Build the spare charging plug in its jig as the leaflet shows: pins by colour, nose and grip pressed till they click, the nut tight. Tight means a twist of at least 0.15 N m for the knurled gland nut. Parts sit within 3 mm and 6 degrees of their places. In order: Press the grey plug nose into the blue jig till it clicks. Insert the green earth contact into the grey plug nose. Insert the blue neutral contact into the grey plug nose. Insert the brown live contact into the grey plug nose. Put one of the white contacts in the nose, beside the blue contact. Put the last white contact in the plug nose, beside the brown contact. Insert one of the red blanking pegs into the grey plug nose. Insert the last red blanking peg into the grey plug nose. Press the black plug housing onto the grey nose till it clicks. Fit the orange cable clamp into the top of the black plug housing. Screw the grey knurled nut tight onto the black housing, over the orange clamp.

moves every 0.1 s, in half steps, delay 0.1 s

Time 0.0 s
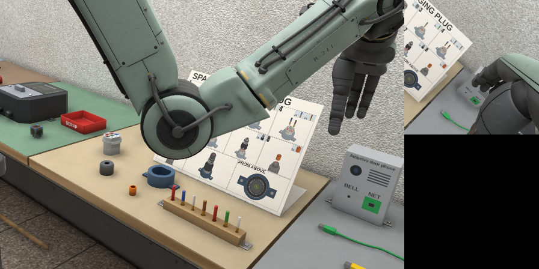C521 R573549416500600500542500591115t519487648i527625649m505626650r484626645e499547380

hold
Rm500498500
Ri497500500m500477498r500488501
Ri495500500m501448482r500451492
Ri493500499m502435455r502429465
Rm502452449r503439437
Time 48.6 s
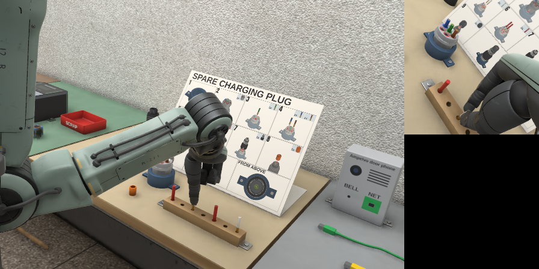C521 R512611437500600500518500598000t520546649i522566651m508553580r487550572e438578370

R497474499m500501498r500501498
R500456500m500501497r500501498
R499440503i501491497r500501498
R493432517
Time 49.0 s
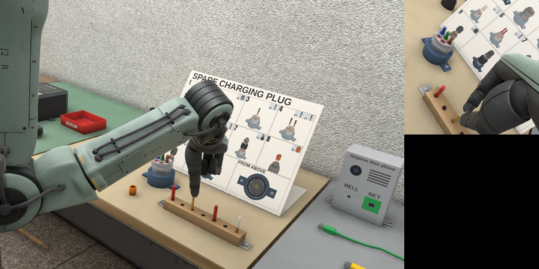C521 R512602438500600500518500598000t520545649i523565651m508554578r487551569e441578371

R482432540
R470446562
R460468578
R457484584
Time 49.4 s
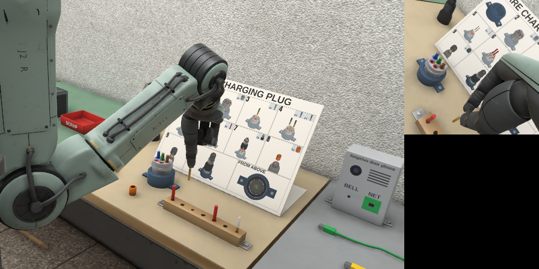C521 R506591450500600499518500598000t519545649i522565651m508554577r487551569e448579374

R456490586501502502500
R456492586
R457492588
R460494582
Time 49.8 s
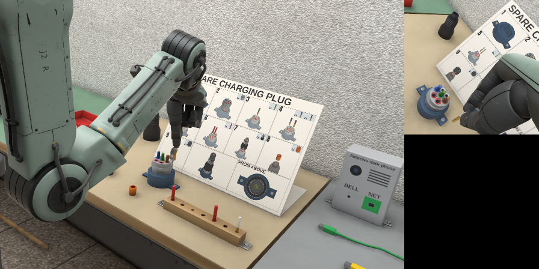C521 R496588469500600499519501598000t519545649i522565651m508554577r487551569e453579381

R465498573
R473508553
R486520529
R494522510
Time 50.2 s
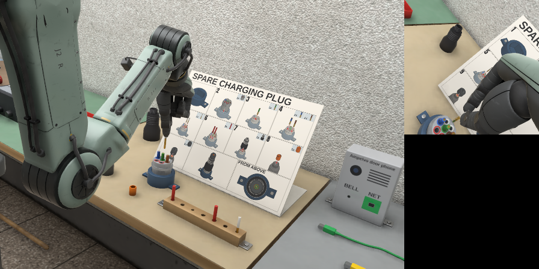C521 R490590481500600499518501598000t519545649i522565651m508554577r487551569e455578387

R500512500
R502504499
hold
hold
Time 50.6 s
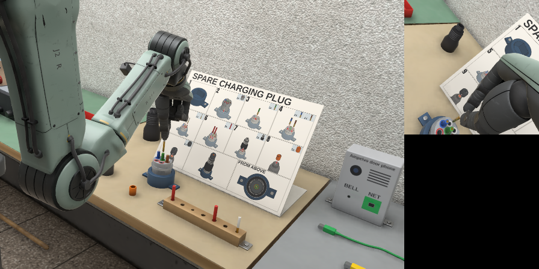C521 R490592481500600500519500598000t519545649i522565651m508554577r487551569e454578386

R500502500t502509497i501492497m500500499r500501499
R500506500500498500500
R501510502
R501512502t502507498i501493498
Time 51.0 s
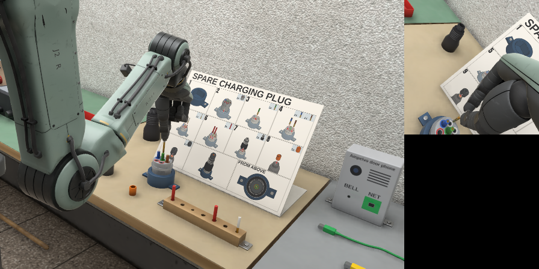C521 R490593482500600500518500598000t520546649i522565651m508554577r487552568e454578385

R500512500t502505499i501495499m500499502r500499502
R500510500502500499500m500499503r500498503
R500510500m500499504r500498503
R499510498i501494498m500500503r500499503
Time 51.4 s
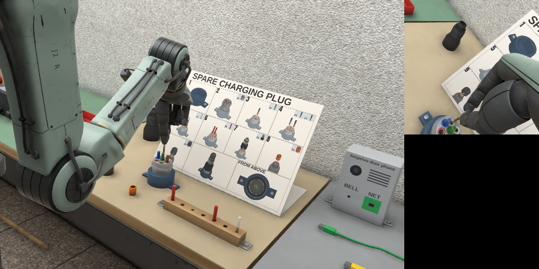C521 R490595482500600500518500598000t520546649i522566651m508553579r487550571e453578384

R500510500
R500512500
R500512500
R499512498
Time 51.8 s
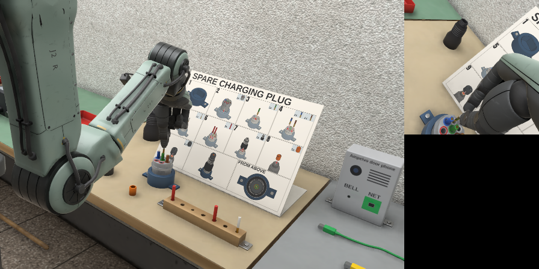C521 R490598482500600500518500598000t520545649i522566651m508553581r487550572e453578383

R499510498
R499510498
R499510498
hold
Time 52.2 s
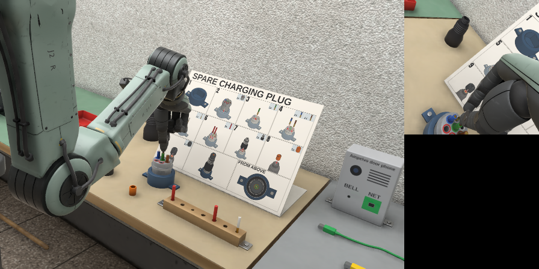C521 R490600481500600500518500598000t520545649i522566651m508553581r487550573e452579381

R500502500
hold
hold
Rt500504499i500495499m500500501
Rt500502500i500498500
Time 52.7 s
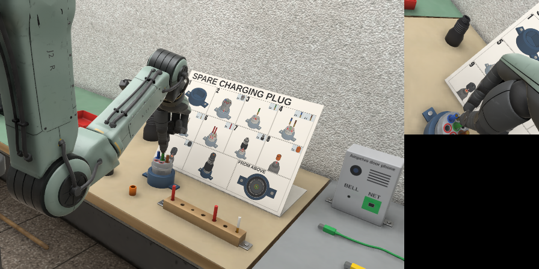C521 R490601481500600500518500598000t520545649i522566651m508553581r487550573e452579381

Rt500499500i500500499m500500499
Ri500501500m500500499
Rt500499500
Ri500504500
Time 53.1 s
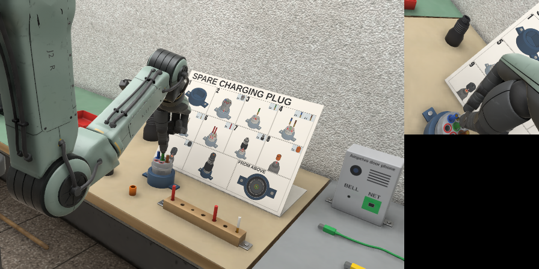C521 R490601481500600500518500598000t520542650i522564651m508553581r487550573e452579381

Rt501499499i500506500
Rt501495499i499516500m500500502r500500502
Rt500494499i498516498m500499505r500499504
Rt499496499i498510497m500500507r500499505
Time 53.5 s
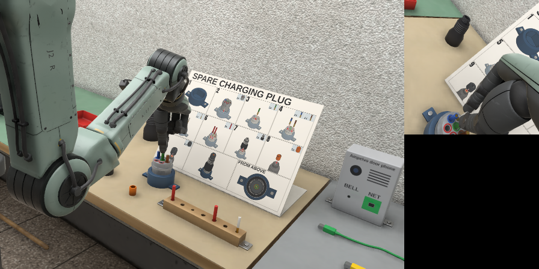C521 R490601481500600500518500598003t520540649i522571652m508553582r487550574e452579381

Rt499500500i499501499m500500503r500499505
Ri500496501m500500503
Rm500500502
hold
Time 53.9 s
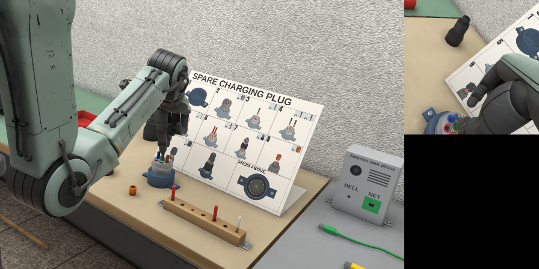C521 R490601481500600500518500598007t519538649i521576650m508552587r487548579e452579381

Rm500500502
R503484496
R507468492
R523476471
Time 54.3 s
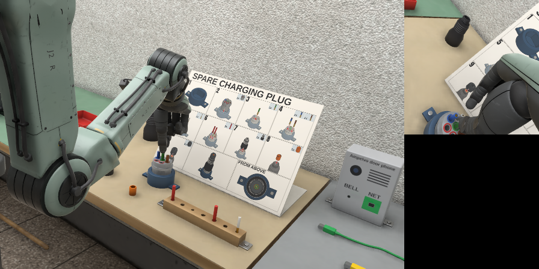C521 R490598481500600500518500598005t519538649i521574650m508552590r487548579e453579382

R542494446
R554504429
R560508422
R561510421
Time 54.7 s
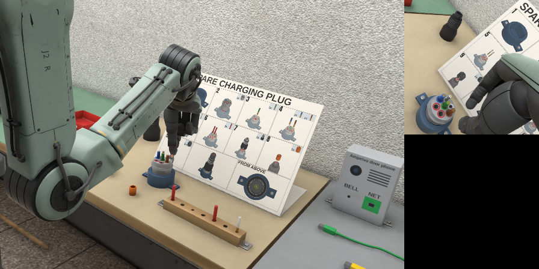C521 R500597468500600501518499598005t519538649i521574650m508552590r487548579e451579377

R560512423497500499500
R560512423
R561512421
R561512421
